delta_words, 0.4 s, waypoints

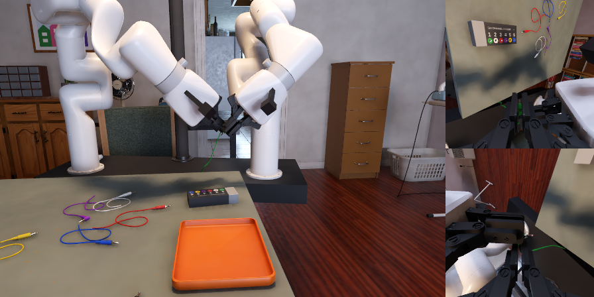R -17 114 740, 62 69 37, -68 71 -17, 5. L 22 117 714, -70 70 -12, -68 -71 -17, 6. Camera 1074, 0 24 97, 100 1 0

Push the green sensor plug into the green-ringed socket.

R right 0 close 5 L right 0 tipaway 0 close 6
